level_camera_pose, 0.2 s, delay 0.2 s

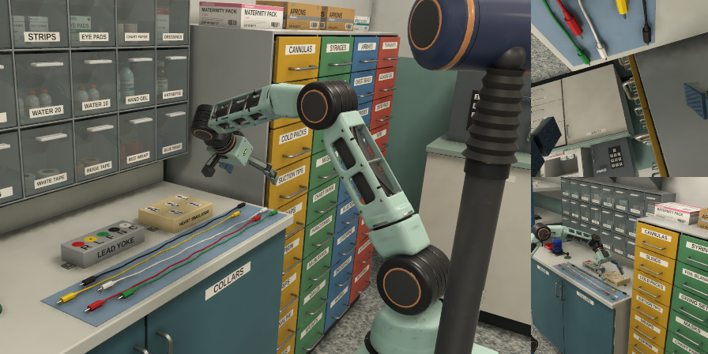R -10 426 1426, 41 64 65, -85 0 53, 138. Base. Camera 1431, 2 29 96, 100 -6 0
R497607606541564565415500553138 B500500500

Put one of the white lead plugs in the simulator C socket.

R499610606541564565415501553099
